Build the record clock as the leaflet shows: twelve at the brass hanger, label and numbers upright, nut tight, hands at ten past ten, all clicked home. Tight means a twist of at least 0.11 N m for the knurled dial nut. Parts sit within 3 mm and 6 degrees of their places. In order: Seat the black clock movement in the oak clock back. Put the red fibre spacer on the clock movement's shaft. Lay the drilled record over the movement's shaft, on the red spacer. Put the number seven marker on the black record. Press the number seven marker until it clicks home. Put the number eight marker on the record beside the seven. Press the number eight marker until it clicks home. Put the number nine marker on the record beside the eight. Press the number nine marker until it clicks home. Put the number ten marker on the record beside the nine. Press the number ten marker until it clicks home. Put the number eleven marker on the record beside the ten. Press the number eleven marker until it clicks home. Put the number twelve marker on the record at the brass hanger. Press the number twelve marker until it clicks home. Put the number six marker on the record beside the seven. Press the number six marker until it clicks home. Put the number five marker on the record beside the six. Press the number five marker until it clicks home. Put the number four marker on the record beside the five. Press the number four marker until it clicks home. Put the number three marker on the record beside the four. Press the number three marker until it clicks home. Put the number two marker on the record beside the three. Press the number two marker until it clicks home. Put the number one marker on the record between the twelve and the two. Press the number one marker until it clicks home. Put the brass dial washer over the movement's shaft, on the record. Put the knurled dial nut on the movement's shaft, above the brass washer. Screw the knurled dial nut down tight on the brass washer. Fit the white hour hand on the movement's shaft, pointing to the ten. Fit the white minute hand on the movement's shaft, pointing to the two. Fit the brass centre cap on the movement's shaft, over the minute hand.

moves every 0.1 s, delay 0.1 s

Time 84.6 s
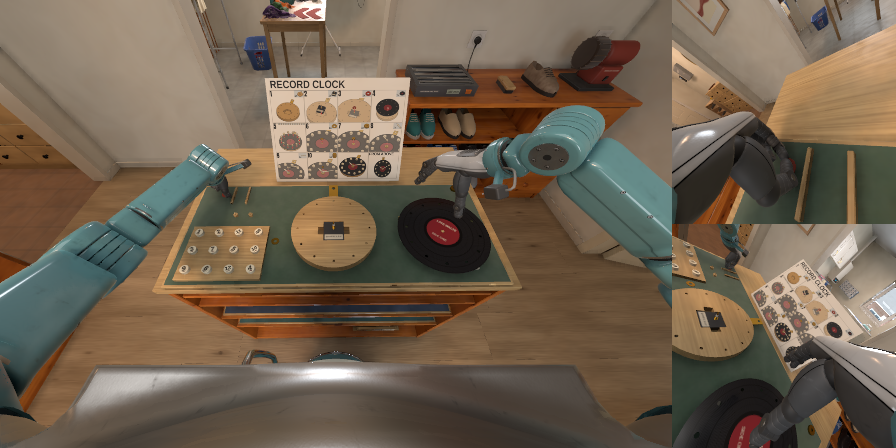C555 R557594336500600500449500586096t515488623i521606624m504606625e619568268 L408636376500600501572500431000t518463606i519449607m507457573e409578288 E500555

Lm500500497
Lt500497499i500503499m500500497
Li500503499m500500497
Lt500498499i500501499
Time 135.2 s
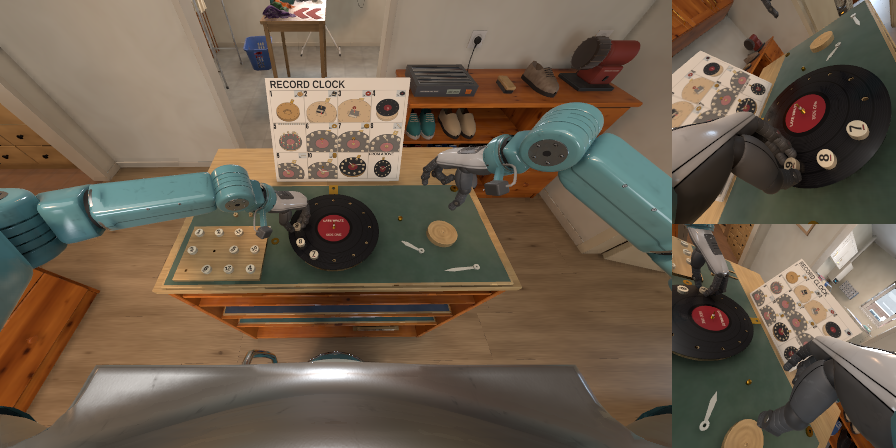C555 R558594338500600501449499586047t515505624i515589624m506543574e620565268 L474624337499600500426499432015t515472625i524442626m507441626e394559288 E500555

Lt500502500i500498500m500498500
Lt500503500i500497500m500497500
Lt500505500i500493500m500493500
Li500488500m500492500
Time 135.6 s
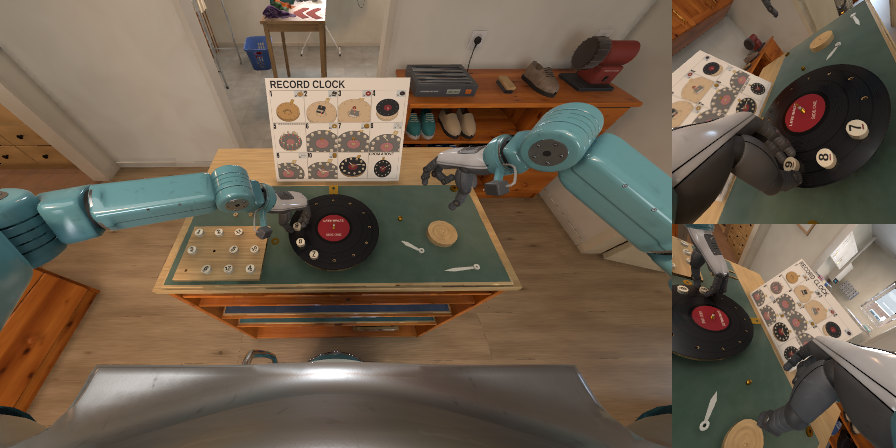C555 R558594338500600501449499586047t515505624i515589624m506543574e620566268 L474625337499600499426499432021t515475625i524439626m507438626e394559288 E500555

Lt500501500i500492500
Lt500499500i500497500
L500498500
L500493500t500499500
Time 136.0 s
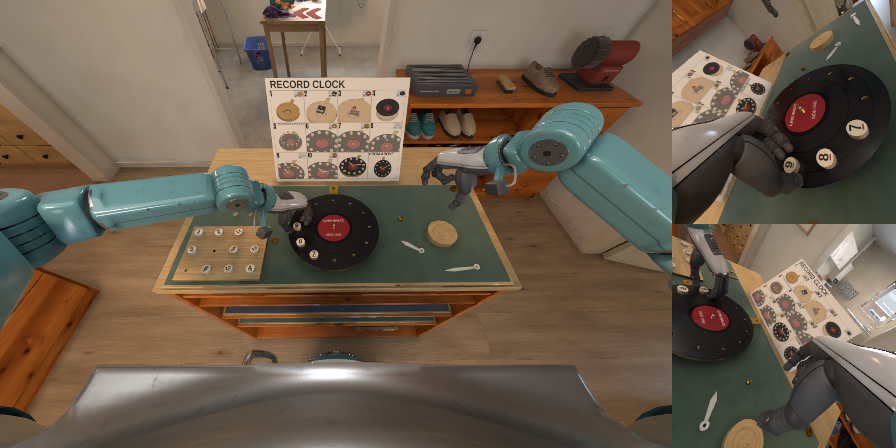C555 R558594338500600501449499586047t515505624i515589624m506543574e620565268 L474625337499600499426499432031t515477625i524430626m507430626e394559288 E500555

L501488501501500499500
L504489506504500496500e498496500
L508494511506500493500
L507503510505500494500
